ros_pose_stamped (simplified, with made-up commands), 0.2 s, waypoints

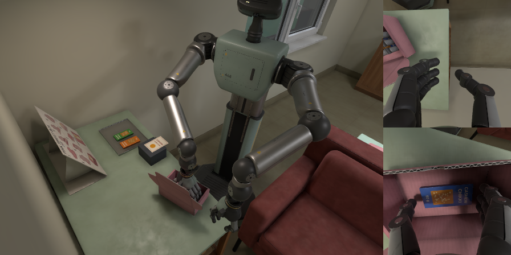R 553 4 811, 0 1 -100, 0 100 1, 125, tips 0 -74 144, 23 71 147, 0 69 147, -23 69 147. L 653 243 941, 2 -9 -100, 38 92 -7, 31, tips 0 25 145, 23 -24 146, 0 -24 146, -23 -23 147. Base. Camera 1141 348 1824, -65 -38 -65, -55 83 7
right_pose: {position: {x: 0.5533, y: 0.0040, z: 0.8113}, orientation: {x: 0.000, y: -1.000, z: -0.004, w: 0.000}}
right_gripper: {position: 0.1253}
right_thumb: {thumb_x: 0.0000, thumb_y: -0.0736, thumb_z: 0.1443}
right_index: {index_x: 0.0230, index_y: 0.0710, index_z: 0.1465}
right_middle: {middle_x: 0.0000, middle_y: 0.0694, middle_z: 0.1466}
right_ring: {ring_x: -0.0230, ring_y: 0.0694, ring_z: 0.1466}
left_pose: {position: {x: 0.6529, y: 0.2430, z: 0.9408}, orientation: {x: 0.191, y: 0.981, z: -0.040, w: 0.019}}
left_gripper: {position: 0.0310}
left_thumb: {thumb_x: 0.0000, thumb_y: 0.0252, thumb_z: 0.1453}
left_index: {index_x: 0.0230, index_y: -0.0237, index_z: 0.1464}
left_middle: {middle_x: 0.0000, middle_y: -0.0235, middle_z: 0.1463}
left_ring: {ring_x: -0.0230, ring_y: -0.0235, ring_z: 0.1468}
base: {forward: 0.0000, left: 0.0000, turn_left: 0.000}

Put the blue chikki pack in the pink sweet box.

right_pose: {position: {x: 0.5479, y: 0.0030, z: 0.8659}, orientation: {x: 0.002, y: -1.000, z: -0.004, w: 0.001}}
right_gripper: {position: 0.1241}
right_thumb: {thumb_x: 0.0000, thumb_y: -0.0715, thumb_z: 0.1448}
right_index: {index_x: 0.0230, index_y: 0.0703, index_z: 0.1465}
right_middle: {middle_x: 0.0000, middle_y: 0.0696, middle_z: 0.1466}
left_pose: {position: {x: 0.6528, y: 0.2428, z: 0.9408}, orientation: {x: 0.191, y: 0.981, z: -0.040, w: 0.019}}
left_gripper: {position: 0.0315}
left_thumb: {thumb_x: 0.0000, thumb_y: 0.0251, thumb_z: 0.1454}
left_index: {index_x: 0.0230, index_y: -0.0242, index_z: 0.1468}
left_middle: {middle_x: 0.0000, middle_y: -0.0238, middle_z: 0.1464}
left_ring: {ring_x: -0.0230, ring_y: -0.0236, ring_z: 0.1469}
